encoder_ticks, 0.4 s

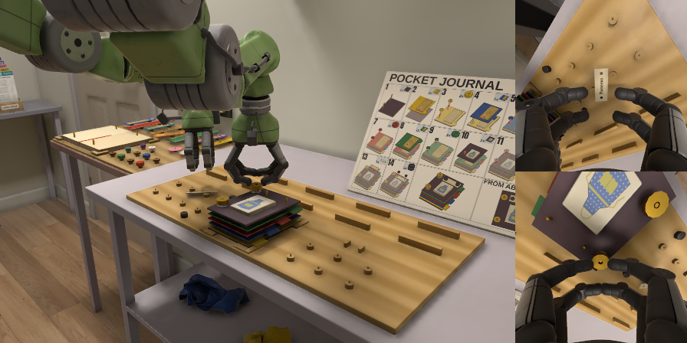R joints -33 1 44 50 146 110 45, 475 67 873, 6 6 -100, -68 73 0, 17, tips 19 -17 131, 18 16 132, -18 6 128, -18 -6 128. L joints 10 -17 68 36 49 -118 -102, 456 225 866, -11 -17 -98, 66 72 -20, 33, tips 19 25 131, 18 -25 131, -18 -24 131, -18 24 130. Torso joints 810. Base. Camera -100 -529 1183, 66 68 -33, 71 -70 -2
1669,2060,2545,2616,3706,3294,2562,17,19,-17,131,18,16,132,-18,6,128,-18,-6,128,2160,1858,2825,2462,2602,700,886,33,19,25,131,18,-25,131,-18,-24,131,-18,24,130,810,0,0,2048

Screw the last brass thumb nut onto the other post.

1665,2080,2485,2667,3640,3323,3130,3,19,-7,125,18,0,124,-18,1,125,-18,-1,125,2160,1860,2824,2461,2602,700,887,33,19,25,131,18,-25,131,-18,-25,131,-18,25,130,810,0,0,2048
